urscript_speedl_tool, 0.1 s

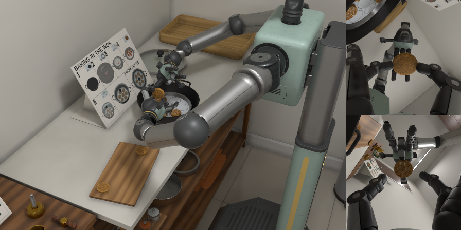R -34 943 1474, -18 1 -98, 69 -71 -13, 62, tips 0 -41 145, 23 102 129, 0 39 146, -23 102 129. L -45 945 1425, 19 0 98, -70 -70 14, 40, tips 0 32 129, 23 -86 142, 0 -25 131, -23 -78 145. Base. Camera 1150, 1 59 81, 100 -1 0

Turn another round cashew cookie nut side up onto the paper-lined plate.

speedl(in_tool([-0.004, -0.001, 0.115, 0.00, 0.00, 0.00]), a=5) # right
rq_move(130) # right
set_thumb([0.000, 0.000, 0.000]) # right
set_index([0.000, 0.000, 0.000]) # right
set_middle([0.000, 0.000, 0.000]) # right
set_ring([0.000, 0.000, 0.000]) # right
speedl(in_tool([0.000, 0.000, 0.000, 0.00, 0.00, 0.00]), a=5) # left
rq_move(205) # left
set_thumb([0.000, 0.000, 0.000]) # left
set_index([0.000, 0.000, 0.000]) # left
set_middle([0.000, 0.000, 0.000]) # left
set_ring([0.000, 0.000, 0.000]) # left
set_base([0.000, 0.000, 0.00])
